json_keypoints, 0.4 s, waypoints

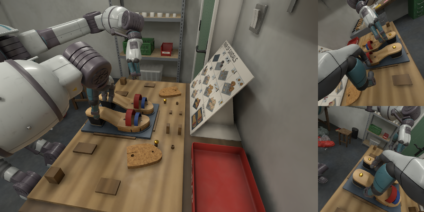R 643 20 112, -18 2 -98, -10 99 4, 83, tips 22 6 153, 30 110 155, 6 110 154. L 700 247 127, 1 -1 -100, -37 93 -1, 9, tips 24 -38 133, 26 -79 135, 9 -55 92. Base. Camera 949 -414 463, -15 79 -59, 98 19 0
{"right": {"points": [664.7, 18.1, 229.6, 648.3, -31.0, 109.7, 637.8, 71.7, 113.5], "thumb": [21.6, 6.4, 153.1], "index": [30.1, 110.2, 154.6], "middle": [5.9, 110.0, 154.3]}, "left": {"points": [699.3, 248.1, 246.9, 694.7, 260.3, 126.8, 705.5, 233.7, 127.1], "thumb": [24.3, -37.6, 133.1], "index": [26.0, -78.9, 135.4], "middle": [8.7, -54.6, 92.4]}, "base": [0.0, 0.0, 0.000]}

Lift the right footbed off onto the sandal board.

{"right": {"points": [662.3, 19.2, 207.7, 642.8, -24.7, 88.7, 634.3, 65.7, 91.4], "thumb": [21.6, 13.2, 153.2], "index": [30.1, 103.1, 154.6], "middle": [5.9, 103.3, 154.3]}, "left": {"points": [699.6, 247.9, 245.9, 694.8, 260.0, 125.7, 705.4, 233.7, 126.0], "thumb": [24.4, -37.6, 133.3], "index": [26.1, -78.5, 135.3], "middle": [8.7, -54.9, 91.7]}, "base": [0.1, 0.1, 0.000]}
